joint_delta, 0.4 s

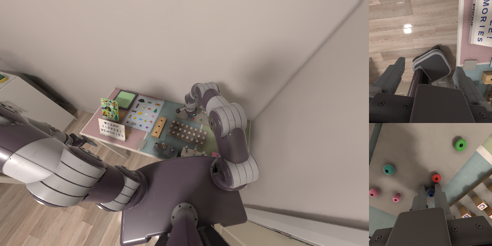R joints -8 55 40 54 0 30 78, 513 -127 23, 1 0 -100, -94 -34 -1, 18. L joints 52 10 29 110 0 30 -4, 263 445 235, 0 1 -100, 74 -68 0, 94. Torso joints 775. Base. Camera 8 -9 854, 49 -8 -87, -15 -99 0

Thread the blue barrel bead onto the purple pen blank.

R500489502507499502501482 B500500500
